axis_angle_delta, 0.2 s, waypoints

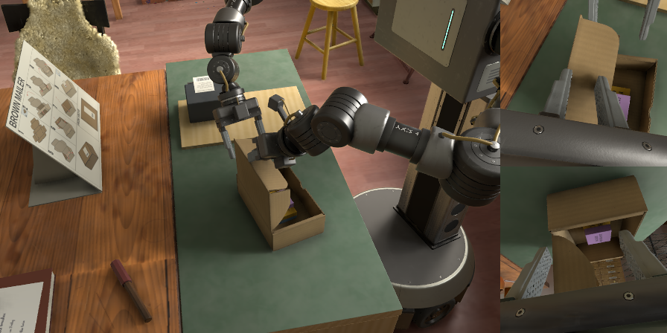R 574 -42 875, 0 64 -77, -100 -1 -1, 80. L 600 86 964, 24 -65 -72, -95 -1 -31, 28. Base. Camera 923 801 1670, -28 -67 -69, -91 42 -4

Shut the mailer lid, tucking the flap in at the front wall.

right position: -1.3 0.6 -2.5; rotation: -1.00 0.01 0.00 8.5
left position: 0.2 0.1 -0.7; rotation: 0.62 0.77 0.16 0.8
base: 0.0 0.0 0.0
